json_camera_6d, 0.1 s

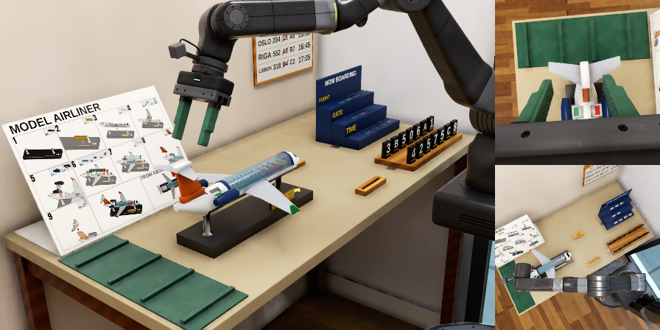R -110 -55 1116, -26 97 -1, -77 -20 61, 60. Base. Camera 596, -4 -93 -36
{"arm": {"position": [-0.110, -0.055, 1.116], "rotation": [-0.583, -0.165, -0.796, -0.769, -0.203, 0.606], "gripper": 0.060}, "base": [0.000, 0.000, 0.000]}

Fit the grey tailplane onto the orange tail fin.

{"arm": {"position": [-0.071, -0.071, 1.122], "rotation": [-0.582, -0.164, -0.796, -0.770, -0.203, 0.605], "gripper": 0.060}, "base": [0.000, 0.000, 0.000]}
